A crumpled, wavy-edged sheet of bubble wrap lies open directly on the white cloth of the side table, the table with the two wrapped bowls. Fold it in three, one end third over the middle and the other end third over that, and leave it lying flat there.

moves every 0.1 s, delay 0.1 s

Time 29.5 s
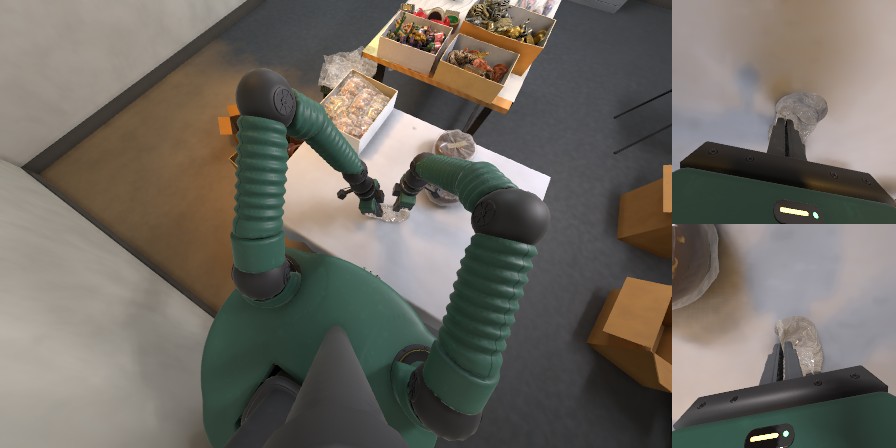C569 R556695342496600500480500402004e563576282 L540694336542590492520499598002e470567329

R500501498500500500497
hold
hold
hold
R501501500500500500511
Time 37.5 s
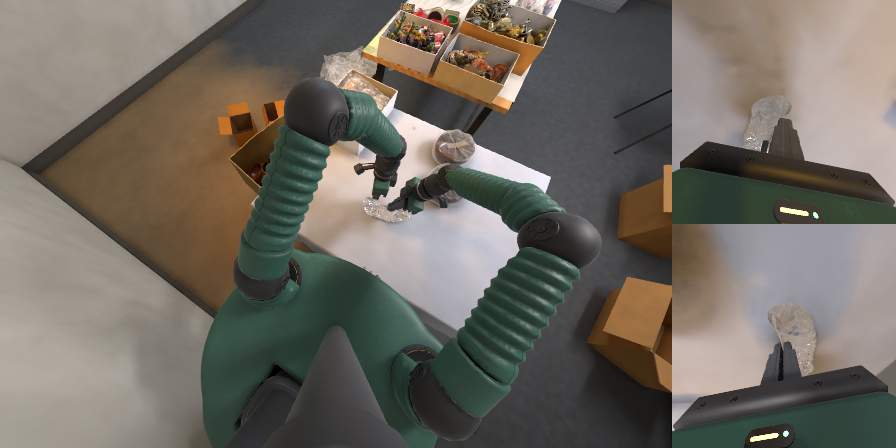C569 R549694342458591508481500402003e584583275 L535687349500600500519500598000e491562317

R500502499499500501511 L498518499
R500501501 L499514499
R501500503500500500515 L499510500
R501496503500500498500 L500507500
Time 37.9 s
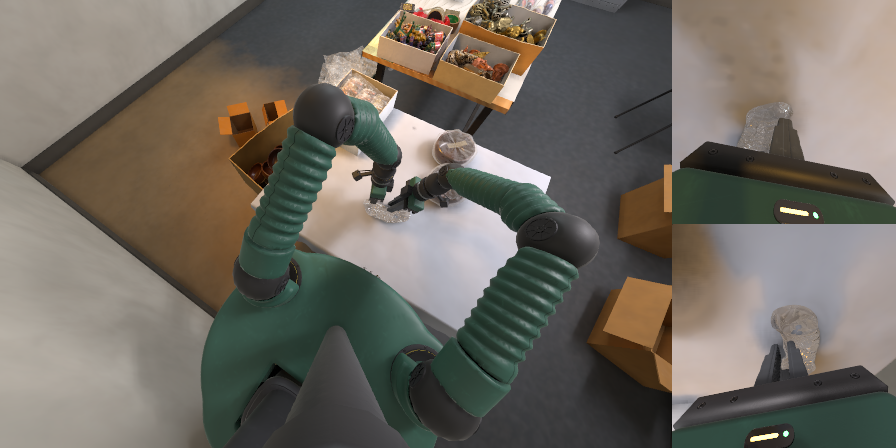C569 R550694343458590508481499402026e584584275 L534694348500600500519500598000e493565319

R501491503499500495500 L500505500
R502484503499500491500
R503480502498500488500
R502478501497500486500
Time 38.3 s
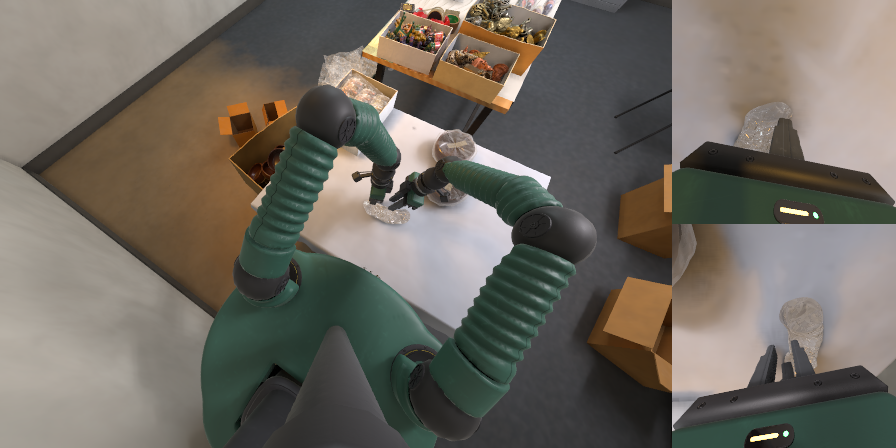C569 R550689344466594507481500402026e580581276 L534695349500600500519500598000e494566319

R501479501497500486503
R501486501498500491500
hold
hold
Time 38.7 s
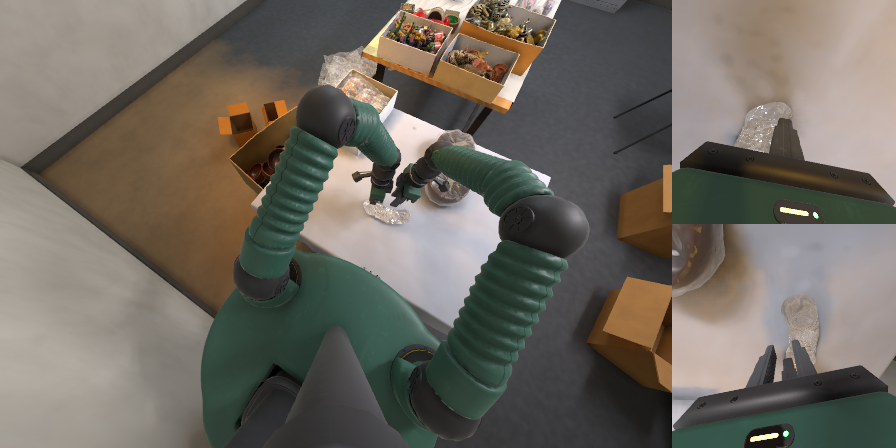C569 R551683345481598503480500402029e570573277 L535695349501600500519500598000e494566319

R500500499
hold
hold
hold
R503495499500500500505 L499497499
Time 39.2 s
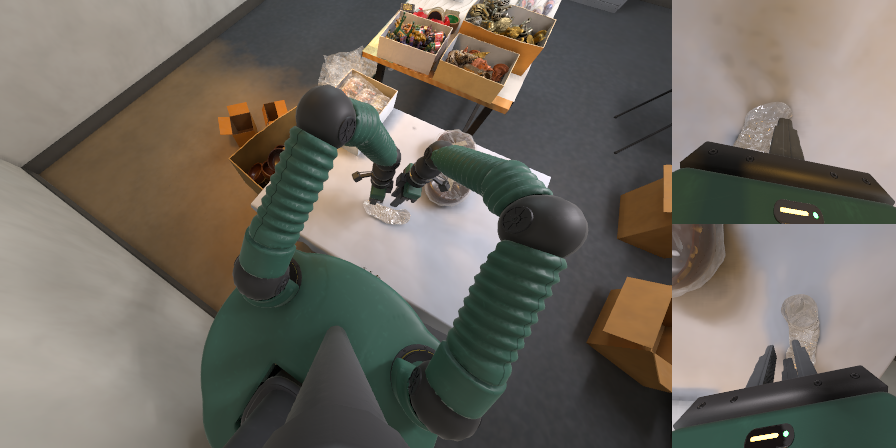C569 R551683345481598503481499402029e570573277 L534695349500600500519500598000e494566319

R506490498500500500519 L499491499500500500510
R509484497500500499500 L498481500500500499500
R512480496500500498519 L496471501500500498534
R514476496500500497500 L491462502500500498500
